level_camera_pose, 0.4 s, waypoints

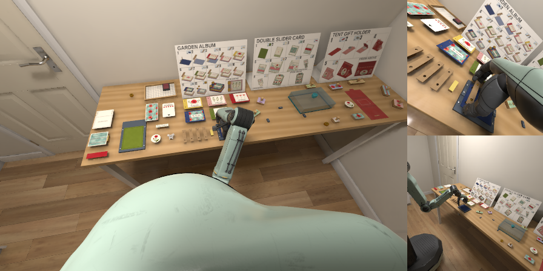R 98 668 479, 0 100 2, -19 -2 98, 75, tips 21 9 149, 31 101 150, 8 105 150, -14 52 67. Base. Head -19 58. Camera 720, 0 84 54, 100 0 0
R525667370500600502481498598075t500500500i500500500m500500500r500500500 B500500500 E500500

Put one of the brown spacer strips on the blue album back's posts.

R524668370500600502481498598060t500508500i499500500m500495500
